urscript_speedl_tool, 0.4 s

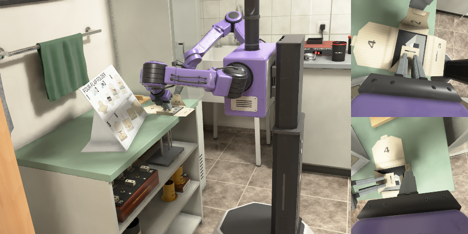R -36 562 1841, -45 89 5, 45 18 87, 0. L -85 596 1733, 25 81 54, 90 1 -44, 15. Base. Camera 626, -3 35 94, 100 8 0

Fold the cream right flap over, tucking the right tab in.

speedl(in_tool([-0.020, 0.018, 0.038, -0.02, 0.00, -0.01]), a=5) # right
rq_move(255) # right
speedl(in_tool([0.000, 0.000, 0.000, 0.00, 0.00, 0.00]), a=5) # left
rq_move(213) # left
set_base([0.000, 0.000, 0.000])
